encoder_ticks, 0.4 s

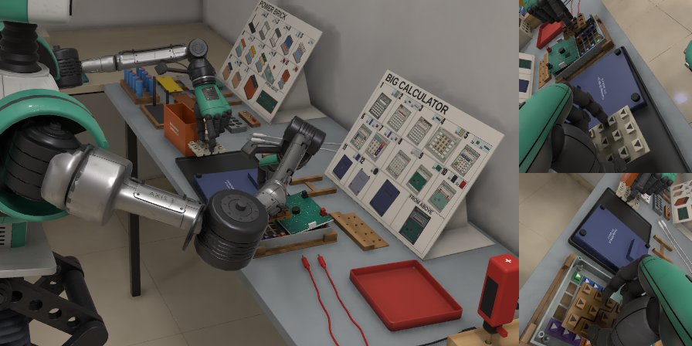R joints 77 33 -69 86 96 -68 -42, 524 -26 887, -1 0 -100, 5 100 0, 22, tips 15 23 124, 16 74 125, 6 45 63, -10 43 56, -22 42 51. L joints 60 59 -44 79 105 -87 -74, 514 320 880, -1 0 -100, -5 100 0, 31, tips 15 -16 124, 15 -78 125, 7 -45 63, -10 -42 56, -22 -42 51. Torso joints 223. Base. Camera -77 -1232 1618, 39 81 -44, 91 -41 5
2923,2428,1258,3029,3136,1273,1573,22,15,23,124,16,74,125,6,45,63,-10,43,56,-22,42,51,2726,2715,1545,2947,3238,1056,1201,31,15,-16,124,15,-78,125,7,-45,63,-10,-42,56,-22,-42,51,223,0,0,2048

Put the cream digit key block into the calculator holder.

2908,2509,1295,2979,3131,1292,1588,7,16,35,122,17,64,123,6,44,63,-10,44,56,-21,42,51,2740,2663,1501,3045,3203,1121,1321,16,16,-28,123,16,-66,123,7,-45,63,-10,-42,56,-21,-41,52,223,0,0,2048
